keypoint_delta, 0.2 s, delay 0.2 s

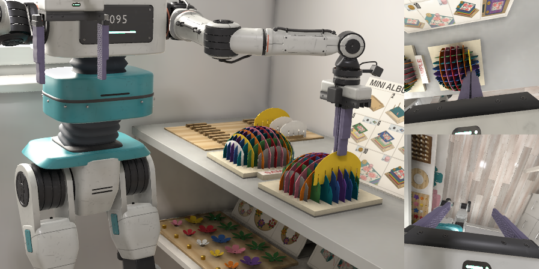R -267 247 1426, 0 100 0, -83 0 -56, 128. L 358 432 1592, 1 100 0, 52 -1 -86, 1. Base. Camera 573, 1 25 97, 100 -4 0

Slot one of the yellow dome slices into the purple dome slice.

R500500500 L499522500499499504504499496 B500500500
